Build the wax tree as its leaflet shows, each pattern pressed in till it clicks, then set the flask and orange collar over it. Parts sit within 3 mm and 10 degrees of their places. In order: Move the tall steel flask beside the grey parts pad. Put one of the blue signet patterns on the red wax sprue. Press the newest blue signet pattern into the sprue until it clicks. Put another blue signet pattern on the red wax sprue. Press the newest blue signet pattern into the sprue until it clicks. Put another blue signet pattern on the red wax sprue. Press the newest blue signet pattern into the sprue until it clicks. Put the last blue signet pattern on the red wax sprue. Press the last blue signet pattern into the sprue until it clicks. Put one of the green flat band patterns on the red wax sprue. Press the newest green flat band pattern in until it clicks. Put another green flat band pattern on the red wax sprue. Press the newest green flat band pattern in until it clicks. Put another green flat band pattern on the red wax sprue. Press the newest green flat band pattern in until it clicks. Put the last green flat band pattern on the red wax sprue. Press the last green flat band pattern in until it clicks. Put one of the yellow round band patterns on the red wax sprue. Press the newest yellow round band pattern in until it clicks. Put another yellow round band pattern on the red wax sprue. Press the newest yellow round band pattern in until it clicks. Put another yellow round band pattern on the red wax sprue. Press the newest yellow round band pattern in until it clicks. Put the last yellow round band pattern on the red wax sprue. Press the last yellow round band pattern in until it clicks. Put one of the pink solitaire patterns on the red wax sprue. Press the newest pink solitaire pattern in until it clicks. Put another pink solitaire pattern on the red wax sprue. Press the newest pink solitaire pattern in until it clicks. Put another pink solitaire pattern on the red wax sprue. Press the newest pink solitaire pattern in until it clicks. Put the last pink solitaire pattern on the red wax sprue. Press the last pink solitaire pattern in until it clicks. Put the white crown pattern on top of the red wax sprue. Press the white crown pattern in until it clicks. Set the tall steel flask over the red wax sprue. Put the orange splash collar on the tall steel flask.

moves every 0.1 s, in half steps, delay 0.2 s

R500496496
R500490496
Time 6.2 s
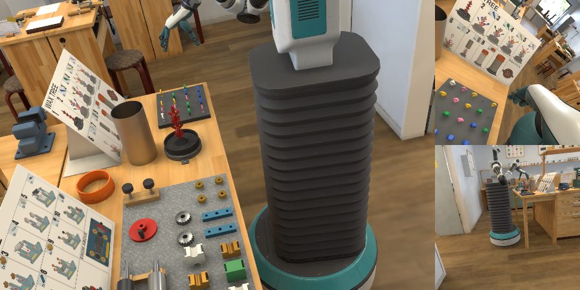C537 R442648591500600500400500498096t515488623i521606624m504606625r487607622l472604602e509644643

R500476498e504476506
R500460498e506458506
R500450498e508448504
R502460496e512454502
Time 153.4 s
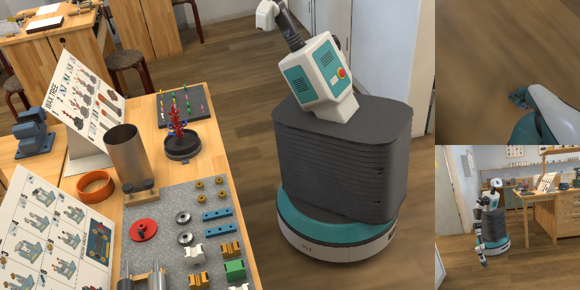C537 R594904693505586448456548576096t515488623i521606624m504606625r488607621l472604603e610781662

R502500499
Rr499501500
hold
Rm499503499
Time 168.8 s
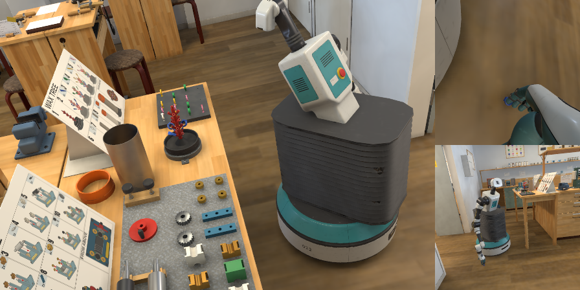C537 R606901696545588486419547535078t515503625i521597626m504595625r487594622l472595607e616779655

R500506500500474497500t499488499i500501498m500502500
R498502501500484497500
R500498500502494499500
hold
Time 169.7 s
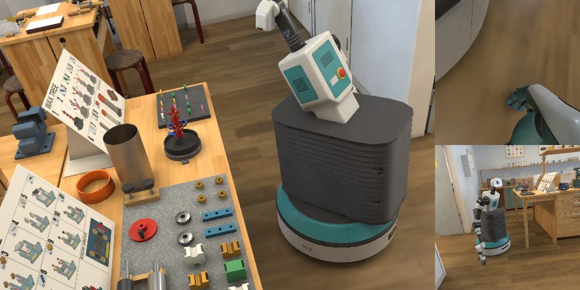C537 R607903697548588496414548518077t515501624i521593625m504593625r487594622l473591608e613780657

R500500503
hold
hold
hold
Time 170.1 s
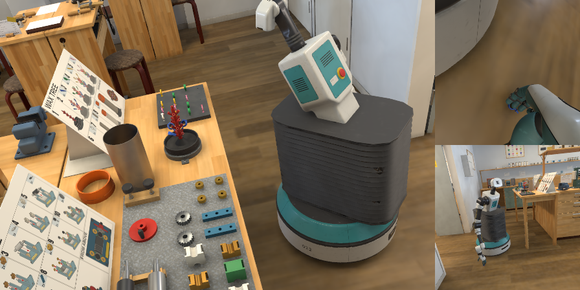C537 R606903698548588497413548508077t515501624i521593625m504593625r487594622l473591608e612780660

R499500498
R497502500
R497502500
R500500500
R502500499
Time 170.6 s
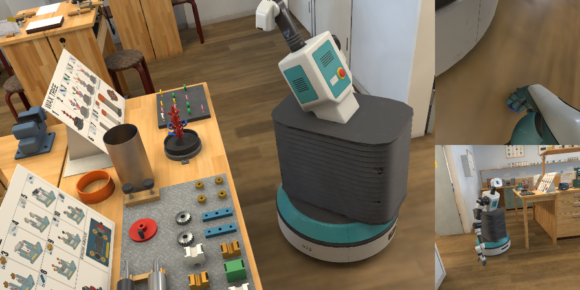C537 R606904698548588497413548508077t515501624i521593625m504593625r487594622l473591608e611781660

R500500500
R500502500
R500502500
hold
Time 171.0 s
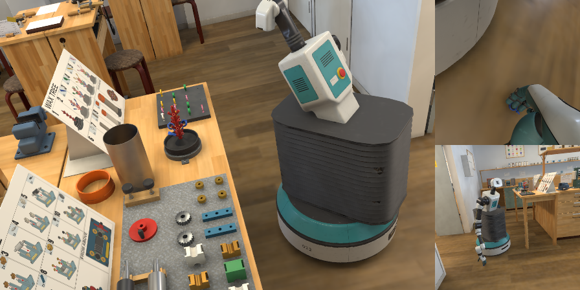C537 R606905698548588497413548508077t515501624i521593625m504593625r487594622l473591608e609781661

R499500498
R500500500
R500502500
Rm500503500
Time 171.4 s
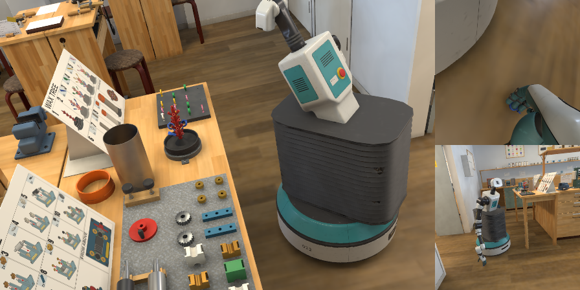C537 R606906698548588497413548508077t515501624i521593625m504592625r487594622l473591608e608781662

hold
R503502497m501504501
R502502499500500497500m501505501
R503502497m501506501
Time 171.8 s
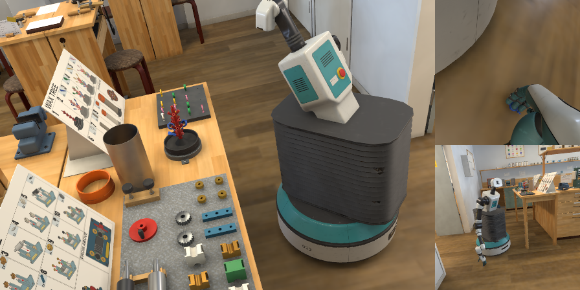C537 R606906698548588497412548508076t515501624i521593625m504591625r487594622l473591608e608781662

R503504497m500507501
hold
Rm500508501
Rm500509501
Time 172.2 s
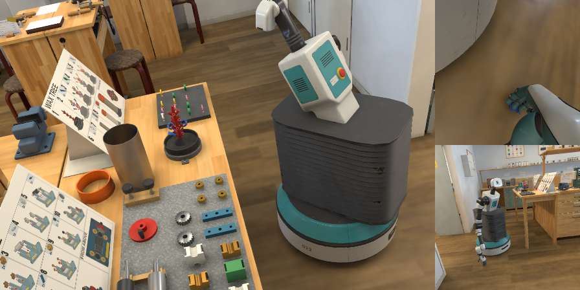C537 R606906698547588498412547508076t515501624i521593626m504590625r487594622l473591608e607782662

Rm500510501
Rm500511500
R503502497m500511500
R503500497m500512500
hold
R503500497m500512500
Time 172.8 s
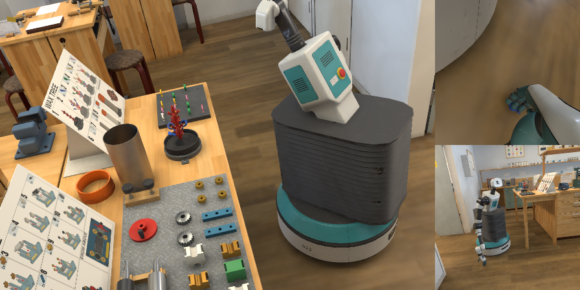C537 R606906698547588498412547508076t515501624i521593625m504591625r487594622l473591608e608781662

R503500497
R506502498
hold
Rm500511500
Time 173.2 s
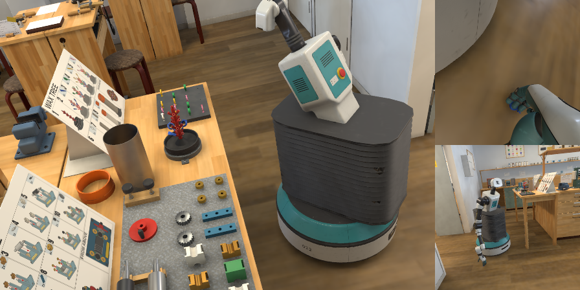C537 R606906698547588498412547508078t515501624i521594625m504593625r487594622l473591608e608781662

R503504497
Ri499498500
hold
hold
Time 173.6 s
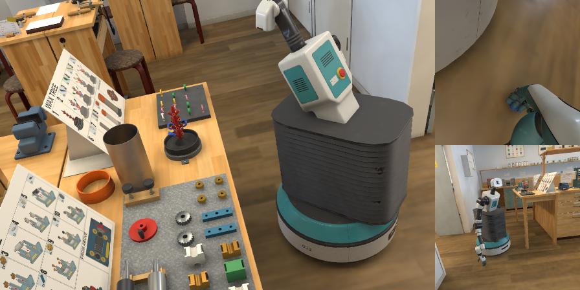C537 R606906698547588498412547508078t515501624i521595625m504593625r487594622l473591608e608781662

R503502497i499498500
R502500499
R501498502i499497500
R501496502
R501494502
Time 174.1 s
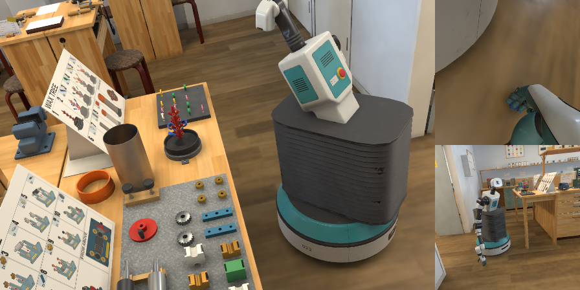C537 R606906698547588498412547508078t515501624i521594625m504594625r487594622l473591608e608781662

R500492500
R498488501m501507499
R500484500m501502499
R500480500i501501500m500495500
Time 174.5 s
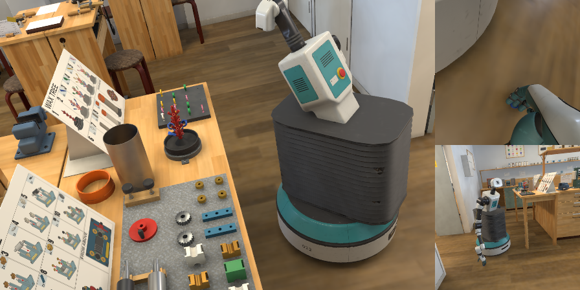C537 R607905698548588498413548508081t515501624i520592625m504602626r487594622l473591608e610781661

R502480499i501502500m500492500
R500482500m499492500
R502486499
R500490500m500498500
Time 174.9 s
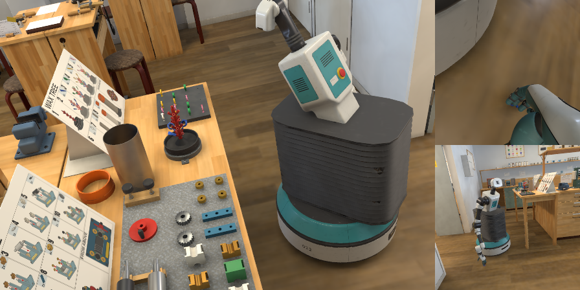C537 R606902698548587497413548508080t515501624i521592625m504598625r487594622l473592608e613780659

hold
hold
hold
R499500498501504502500
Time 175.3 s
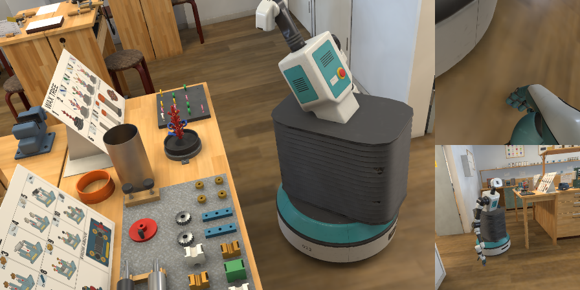C537 R607900698549587497413549508078t515501624i521593625m504594625r487594622l473592608e615779658

R497502497501508502500
R498504494501510502500
R496504495503510503500
R496506495503510503500
R497506497501510502500
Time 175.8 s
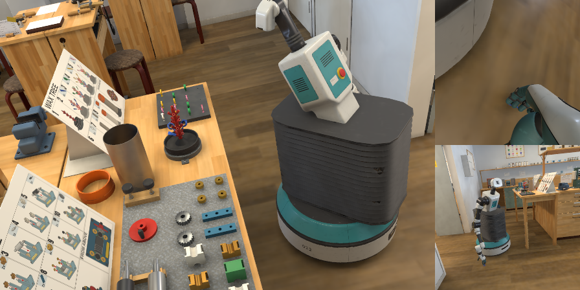C537 R606901698548588496413548512078t515501624i521593625m504594625r487594622l473592608e614780658

R497504497501510502500
R497504497503510503500
hold
hold
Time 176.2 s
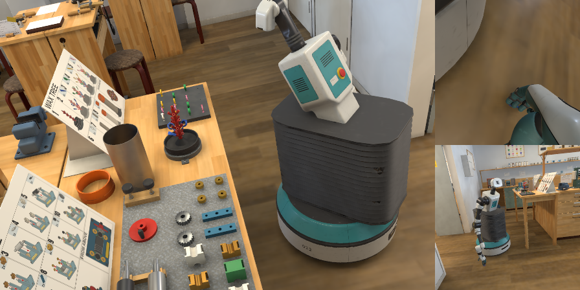C537 R606903697546589493413546519078t515501624i521593625m504594625r487594622l473592608e613780658

hold
hold
R497498503500482500500
R495500507500468500500
R495500507500476500500
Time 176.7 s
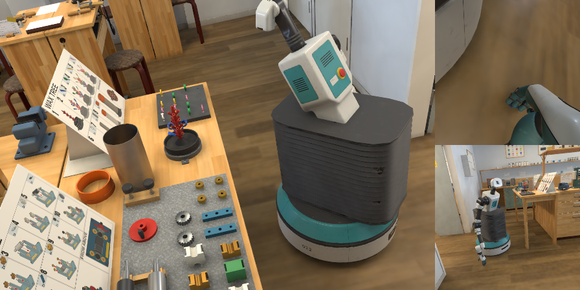C537 R605904697545589493413545522078t515501624i521593625m504594625r487594622l473592608e612780658

R498502501
R498500501500498500500
hold
hold
